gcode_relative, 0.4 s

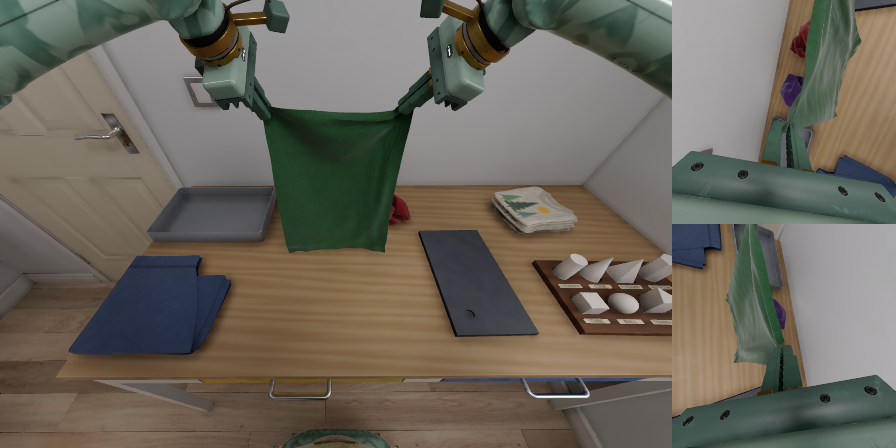R 591 -129 448, 50 44 -75, 82 4 57, 2. L 590 131 442, 54 -16 -82, -83 0 -55, 9. Base. Head 0 46. Camera 146 0 598, 70 0 -72, 0 -100 0

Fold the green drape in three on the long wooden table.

T1 G91 G1 X0.2 Y0.4 Z-1.5 A0.1 B0.0 C-1.3 S0.0
T2 G91 G1 X1.4 Y0.1 Z1.7 A0.4 B-0.4 C0.1 S4.8
